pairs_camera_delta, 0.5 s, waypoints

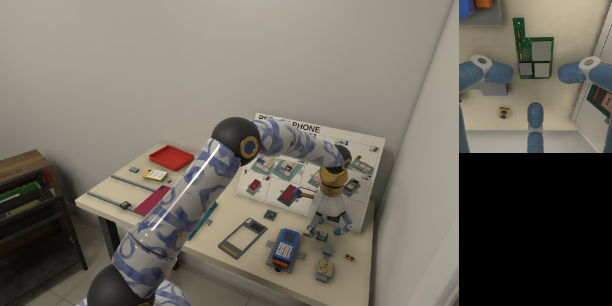R 286 234 863, 4 87 48, 82 -31 48, 48, tips 0 -32 133, 28 16 133, -28 16 133. Base. Camera 1479, 2 -86 -51

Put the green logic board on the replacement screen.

position x=+1 y=+24 z=+12 rotation rx=-0.9 ry=-1.4 rz=-1.2 grip=+1 thumb thumb_x=+0 thumb_y=+0 thumb_z=+0 index index_x=+0 index_y=+0 index_z=+0 middle middle_x=+0 middle_y=+0 middle_z=+0 | base forward=+0 left=+0 turn_left=+0.0
